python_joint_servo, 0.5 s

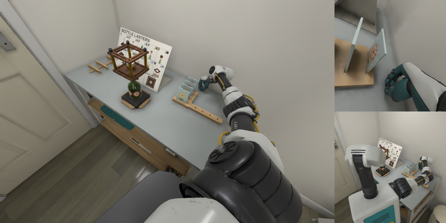R joints 27 63 49 73 -54 -26, 426 -738 735, 0 0 -100, 97 -25 0, 6, tips 15 35 124, 24 57 125, 7 57 125, -10 40 63, -21 39 56. Torso joints 225. Base. Head -41 46. Camera 122 -59 1311, 41 -45 -79, -65 -75 9
arm.servo_j([0.478, 1.103, 0.858, 1.272, -0.942, -0.462])
arm.gripper.move(0.006)
arm.move_thumb(0.015, 0.035, 0.124)
arm.move_index(0.024, 0.057, 0.125)
arm.move_middle(0.007, 0.057, 0.125)
arm.move_ring(-0.010, 0.040, 0.063)
arm.move_little(-0.021, 0.039, 0.056)
torso.move(0.225)
base.move(0.000, 0.000, 0.000)
head.move(-0.718, 0.802)

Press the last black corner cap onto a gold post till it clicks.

arm.servo_j([0.437, 1.150, 0.923, 1.299, -0.956, -0.406])
arm.gripper.move(0.000)
arm.move_thumb(0.016, 0.046, 0.120)
arm.move_index(0.023, 0.051, 0.123)
arm.move_middle(0.006, 0.052, 0.123)
arm.move_ring(-0.010, 0.040, 0.058)
arm.move_little(-0.021, 0.040, 0.053)
